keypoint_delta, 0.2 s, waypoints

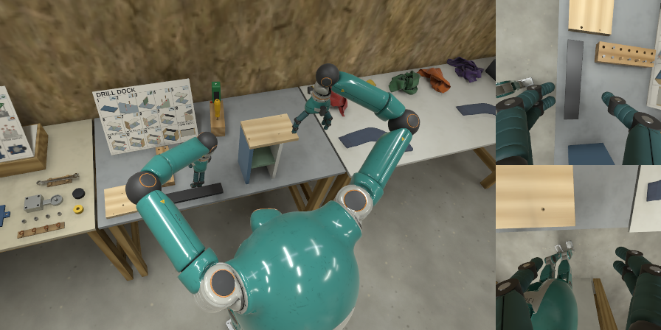R 289 854 800, 0 100 -1, 95 0 30, 107, tips 0 -63 146, 12 62 146, -12 61 147. L -148 1064 710, -28 96 6, -29 -15 94, 70, tips 0 44 145, 12 -43 147, -12 -43 147. Base. Camera 1235, 5 81 58, 100 -7 0

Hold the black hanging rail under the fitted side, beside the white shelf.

R500500500495501499504501502t500500500i500500500m500500500 L446539500537517493540499483t500500500i500500500m500500500 B500500500
